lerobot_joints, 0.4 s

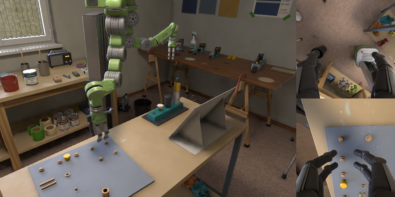R joints 91 6 23 79 128 137 82, 71 -631 87, 0 0 -100, 71 -71 0, 42, tips 18 -29 147, 18 29 147, -18 29 147, -18 -29 146. L joints 38 -10 74 54 105 165 157, 414 453 234, 0 0 -100, 0 -100 0, 126, tips 18 74 147, 18 -74 147, -18 -74 147, -18 74 147. Torso joints 814. Base. Camera 406 -1509 751, -9 89 -44, 99 11 2
{"right_j1.pos": 91.1, "right_j2.pos": 5.8, "right_j3.pos": 23.1, "right_j4.pos": 78.7, "right_j5.pos": 127.8, "right_j6.pos": 137.5, "right_j7.pos": 81.9, "right_grip.pos": 33, "right_thumb_x.pos": 18.5, "right_thumb_y.pos": -28.9, "right_thumb_z.pos": 146.6, "right_index_x.pos": 18.4, "right_index_y.pos": 28.9, "right_index_z.pos": 146.8, "right_middle_x.pos": -18.4, "right_middle_y.pos": 29.0, "right_middle_z.pos": 146.6, "right_ring_x.pos": -18.4, "right_ring_y.pos": -28.9, "right_ring_z.pos": 146.4, "left_j1.pos": 37.7, "left_j2.pos": -10.1, "left_j3.pos": 73.9, "left_j4.pos": 54.4, "left_j5.pos": 105.1, "left_j6.pos": 164.6, "left_j7.pos": 157.4, "left_grip.pos": 100, "left_thumb_x.pos": 18.4, "left_thumb_y.pos": 74.0, "left_thumb_z.pos": 146.6, "left_index_x.pos": 18.4, "left_index_y.pos": -74.1, "left_index_z.pos": 146.5, "left_middle_x.pos": -18.4, "left_middle_y.pos": -74.1, "left_middle_z.pos": 146.5, "left_ring_x.pos": -18.4, "left_ring_y.pos": 74.1, "left_ring_z.pos": 146.5, "t1.pos": 813.8, "forward.pos": 0.0, "left.pos": 0.0, "turn_left.pos": 0.0}

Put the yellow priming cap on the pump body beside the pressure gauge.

{"right_j1.pos": 90.9, "right_j2.pos": 5.3, "right_j3.pos": 23.3, "right_j4.pos": 79.1, "right_j5.pos": 127.5, "right_j6.pos": 137.6, "right_j7.pos": 82.0, "right_grip.pos": 33, "right_thumb_x.pos": 18.5, "right_thumb_y.pos": -28.5, "right_thumb_z.pos": 146.7, "right_index_x.pos": 18.4, "right_index_y.pos": 29.3, "right_index_z.pos": 146.9, "right_middle_x.pos": -18.4, "right_middle_y.pos": 29.1, "right_middle_z.pos": 147.1, "right_ring_x.pos": -18.4, "right_ring_y.pos": -29.0, "right_ring_z.pos": 146.7, "left_j1.pos": 37.8, "left_j2.pos": -9.4, "left_j3.pos": 73.2, "left_j4.pos": 54.2, "left_j5.pos": 105.4, "left_j6.pos": 164.4, "left_j7.pos": 157.5, "left_grip.pos": 100, "left_thumb_x.pos": 18.4, "left_thumb_y.pos": 74.0, "left_thumb_z.pos": 146.6, "left_index_x.pos": 18.4, "left_index_y.pos": -74.1, "left_index_z.pos": 146.5, "left_middle_x.pos": -18.4, "left_middle_y.pos": -74.1, "left_middle_z.pos": 146.5, "left_ring_x.pos": -18.4, "left_ring_y.pos": 74.1, "left_ring_z.pos": 146.5, "t1.pos": 813.8, "forward.pos": -65.1, "left.pos": -59.2, "turn_left.pos": -2.6}
